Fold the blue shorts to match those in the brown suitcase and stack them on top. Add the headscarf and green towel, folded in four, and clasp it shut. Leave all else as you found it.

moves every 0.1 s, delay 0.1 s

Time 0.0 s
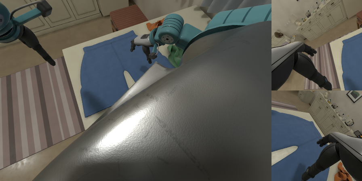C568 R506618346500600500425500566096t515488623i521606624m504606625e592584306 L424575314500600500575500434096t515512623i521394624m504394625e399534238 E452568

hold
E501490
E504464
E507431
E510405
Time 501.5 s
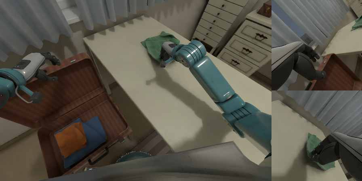C558 R534606365491595529479470593000t515538625i521550626m504547624e593595279 L420586327502588547496547412044t515483624i521424626m504424625e392595228 E490558

R498496488503487501500
R497497488504486500500
R497496488504486500500
R498496489504488500500
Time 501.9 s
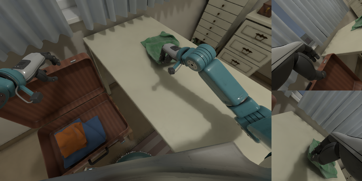C558 R533604360484594532462465585000t515538625i521550626m504547624e600592276 L420586327502588547496547412044t515483624i521424626m504424625e392595228 E490558

R499497493502492500500
hold
hold
hold
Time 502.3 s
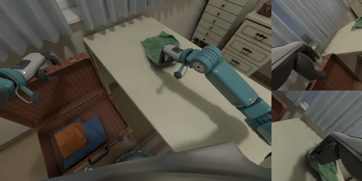C558 R532603357481593532454463580000t515538625i521550626m504547624e603590275 L420586327502588547496547412044t515483624i521424626m504424625e392595228 E490558

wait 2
B499501497
B498501490
R500500500 B497502480
B495503469
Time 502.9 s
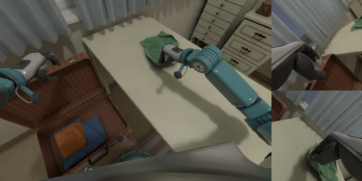C558 R532603357481593532454463580000t515538625i521550626m504547624e603590275 L420586327502588547496547412044t515483624i521424626m504424625e392595228 E490558

B493505459
B492506450
B491506443
B490507437
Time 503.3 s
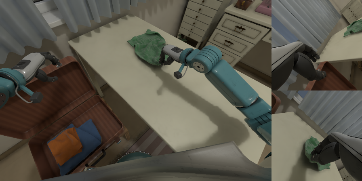C558 R532603357481593532454463580000t515538625i521550626m504547624e605590272 L420586327502588547496547412044t515483624i521424626m504424625e392595230 E490558

B489508431
B488508427
B487508424
B487509422
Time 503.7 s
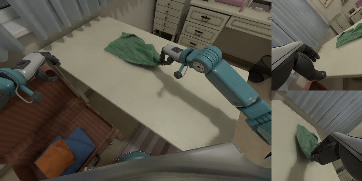C558 R532603357481593532454463580000t515538625i521550626m504547624e603590275 L420586327502588547496547412044t515483624i521424626m504424625e392595228 E490558

B488509422
B488509424
B488508427
B489508431
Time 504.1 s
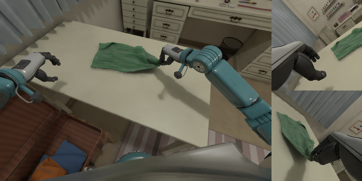C558 R532603357481593532454463580000t515538625i521550626m504547624e603590275 L420586327502588547496547412044t515483624i521424626m504424625e392595228 E490558

B490507437
B491506443
B492505451
B493505459
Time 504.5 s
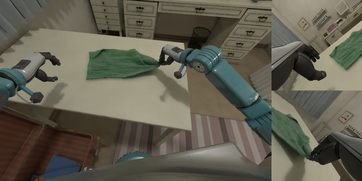C558 R532603357481593532454463580000t515538625i521550626m504547624e603590275 L420586327502588547496547412044t515483624i521424626m504424625e392595228 E490558

B495504469
B497502479
B498501489
hold
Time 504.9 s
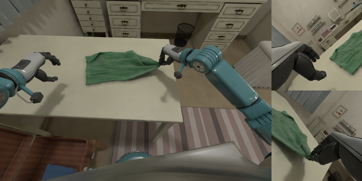C558 R532603357481593532454463580000t515538625i521550626m504547624e603590275 L420586327502588547496547412044t515483624i521424626m504424625e392595228 E490558

hold
hold
hold
hold
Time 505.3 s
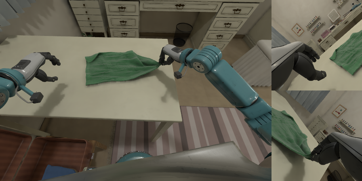C558 R532603357481593532454463580000t515538625i521550626m504547624e603590275 L420586327502588547496547412044t515483624i521424626m504424625e392595228 E490558

hold
L503506504497504501500
L506513507494507502500i500501500
L508515509493509502500t500499500i499500500m500501500
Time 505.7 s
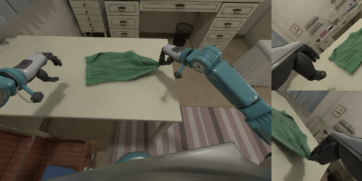C558 R532603357481593532454463580000t515538625i521550626m504547624e603590275 L421588328503590544493545411044t515483624i521424626m504424625e391594229 E490558

L508515509493509502500i500501500
L508515509493509502500
L508515509493509502500i500501500
L508515509493509502500t500499500
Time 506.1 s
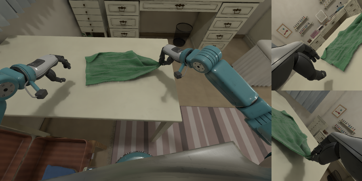C558 R532603357481593532454463580000t515538625i521550626m504547624e603590275 L425596332506594533478533408042t515482624i521425626m504425625e389591236 E490558

L508515509492509502500
L508515509492509501500m500501500
L508515509493509501500i500501500
L508515508493509502500t500499500i500501500
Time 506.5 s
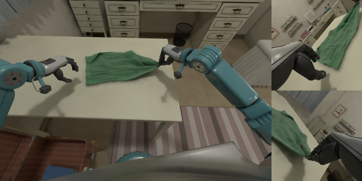C558 R532603357481593532454463580000t515538625i521550626m504547624e603590275 L428602335507597522466523409041t515482624i521426625m504425625e389589241 E490558

L508515508493509502500i500500499
L507516509494508502500i500499500
L506517508494507503500i500499500
L506517508494506503500
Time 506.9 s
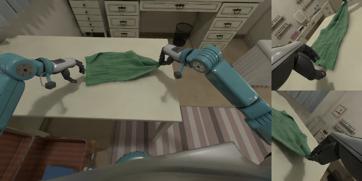C558 R532603357481593532454463580000t515538625i521550626m504547624e603590275 L432609339505599510453512412040t515481624i521425625m504425625e392588250 E490558

L505517507495505503500
L505517507495505503500
L504517506495505503500
L503519504
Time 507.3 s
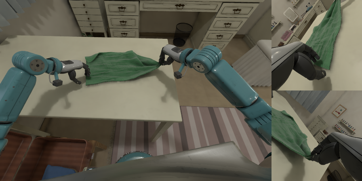C558 R532603357481593532454463580000t515538625i521550626m504547624e603590275 L434617341501600502446502416040t515481624i521425625m504425625e396588256 E490558

L501518502
L500511500
L500503500
hold
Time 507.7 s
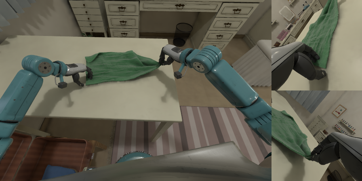C558 R532603357481593532454463580000t515538625i521550626m504547624e603590275 L434622342501600502445502416040t515481624i521425625m504425625e397589256 E490558

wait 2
L500502500
L500503500
L500504500
L500504500
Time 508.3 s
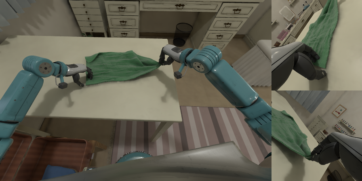C558 R532603357481593532454463580000t515538625i521550626m504547624e603590275 L434622342501600502446502416040t515481624i521425625m504426625e397589255 E490558

L500504500
hold
L499504499
hold
hold
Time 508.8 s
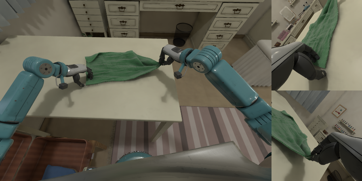C558 R532603357481593532454463580000t515538625i521550626m504547624e603590275 L434623342501600503446503416040t515481624i521426625m504426625e397589255 E490558

hold
L500504499500500500500
Lt500497499i500501500
Lt500488498i500506499m500503499
Lt501479495i500513497m500507498
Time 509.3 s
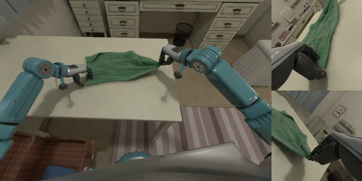C558 R532603357481593532454463580000t515538625i521550626m504547624e603590275 L434623342502600503446504416036t516478624i521427625m504426625e397590255 E490558

L499504499t502474493i500518496m500509498
L499504499t502478493i499516496m500509498
Lt502484494i499512497m501508499
Lt500496499i500505499
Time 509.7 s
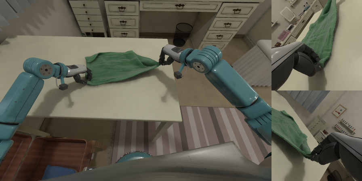C558 R532603357481593532454463580000t515538625i521550626m504547624e603590275 L434623342502600503446504416001t517455618i520441622m504436622e397590255 E490558

L499503500t500503502i500502501m500502502
L499504500t499505503i500500501
Lt499506503i500499501
Lt499506502i500498501m500499501
L499504499t499508503i500495502m500497502
Lt499512503i500491502m500494502
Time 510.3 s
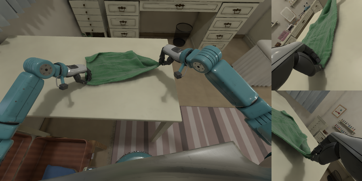C558 R532603357481593532454463580000t515538625i521550626m504547624e603590275 L434623342502600503446504416004t516460621i521442623m504439623e397590255 E490558

Lt499513503i501491502m500494502
Lt500513502i501491502m500493502
L499505499t500512501i501493501m500494501
L499505499t500512501i500494501
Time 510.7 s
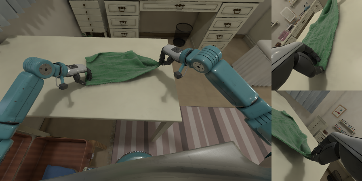C558 R532603357481593532454463580000t515538625i521550626m504547624e603590275 L434623342502600503446504416020t515469623i521434625m504434625e397589255 E490558

Li500495501m500496501
L500504499t500499500i500501500m500500501
Lt501485497i500509498m500505499
Lt503472491i499518494m500510497
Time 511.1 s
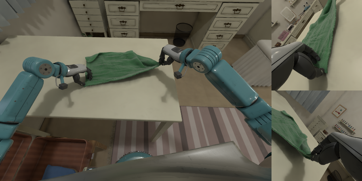C558 R532603357481593532454463580000t515538625i521550626m504547624e603590275 L434623342502600503446503416025t515472623i521433625m504432625e397589255 E490558

Lt504466485i499522491m500512495
Lt503474488i499518493m500510497
L499503499t502480491i499514495
Lt502483493i499513496m500505499
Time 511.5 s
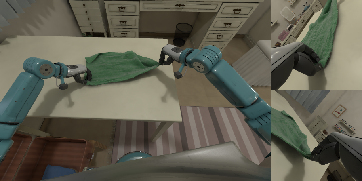C558 R532603357481593532454463580000t515538625i521550626m504547624e603590275 L434623342502600503446503416000t517456620i521442623m504441622e397590255 E490558

L499504500t501487494i500511496m500504499
Lt500493498i500508498m500503500
Lt500497500i500505499m500502501
Lt499499500i500504499m500501500
Lt499500501i500503500m500501501
Lt500495499i500506499m500502500
L500504499t501489496i500509497m500504499
Lt502478490i499516494m501508497
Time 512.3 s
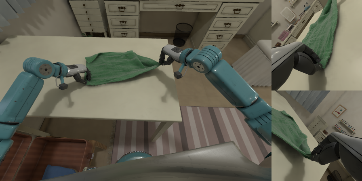C558 R532603357481593532454463580000t515538625i521550626m504547624e603590275 L434623342502600503446504416000t517458622i521443624m504442624e397590255 E490558

Lt502476488i499518492m501509496
L499504499t503472484i499521490m501511495
Lt503470483i499522489m500511495
hold
Lt504470483i500523489
Lm501511495
hold
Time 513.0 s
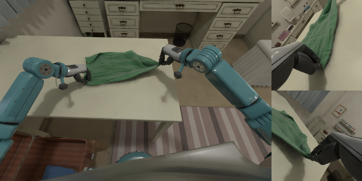C558 R532603357481593532454463580000t515538625i521550626m504547624e603590275 L434623342502600503446504416000t517457622i520443625m504444624e397589255 E490558

Lt504469482i499524488
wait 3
R500497500 L502496499500499499500
R500494499 L503488498501498499500
R500492499 L503481499503498499500
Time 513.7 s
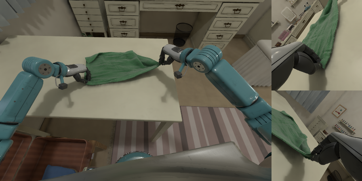C558 R532602357481593532454463580000t515538625i521550626m504547624e603590275 L434621342503600504447505415000t517451620i521446624m505446623e397589254 E490558

R500492499 L503479499503498498500t503475485m500509495
R499491499 L502479499503498498500i498522489
R499489498501500501500 L501480498504497498500
R499488498502500501500 L500480497506497497500m500509496
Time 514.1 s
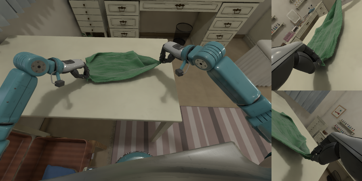C558 R532598357481593532454462580000t515538625i521550626m504547624e604589276 L435613341505600508449510414000t516450620i521445624m505447623e395589254 E490558

R498487497502499501500 L499480496506497497500
R497486498502499501500 L498480496506496497500t504475485i498523488
R498487498 L498481496506496497500
R498487498502500501500 L498480496506496497500i498523488
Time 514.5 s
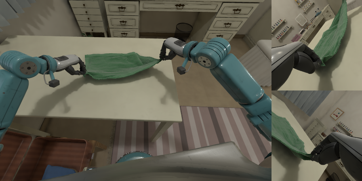C558 R531593356479591535454459579000t515538625i521550626m504547624e604588277 L435604340508598518455520413000t515451620i522446624m504448623e393589251 E490558

R498486498 L498480496506497498500m500509495
R498486498502499501500 L498480497506497498500
R498487497502499501500 L499480497506496497500
R499487497502500501500 L499481496506496497500
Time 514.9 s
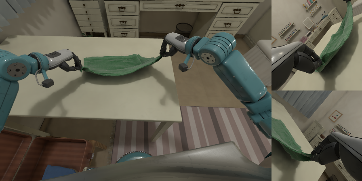C558 R530586355477590538454456577000t515538625i521550626m504547624e604587279 L434594339511595528461530413000t515450620i522446624m503448623e391589247 E490558

R499487498502500501500 L498481496506496497500t505475485
R498486498502499501500 L498481496506497497500
R498486498502499501500 L499480497506497497500
R498487498502500501500 L499480497506496497500
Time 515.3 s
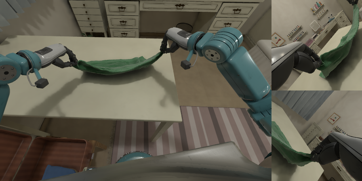C558 R529580354476588540454453575000t515538625i521550626m504547624e604585280 L434586338514592537467540414000t515450620i522446624m503448623e390589245 E490558

R498487498502500502500 L499480496506496498500
R498486498 L499481496506496498500
R498487498502500501500 L498482497506497498500
R499493498 L499489498504498498500
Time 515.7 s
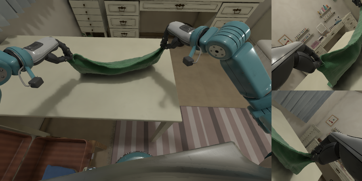C558 R529575353474587542454451574000t515538625i521550626m504547624e604585281 L434578337514588545473547416000t515450620i522446624m503448623e390589244 E490558

R499498499
R500500500
hold
L500500500
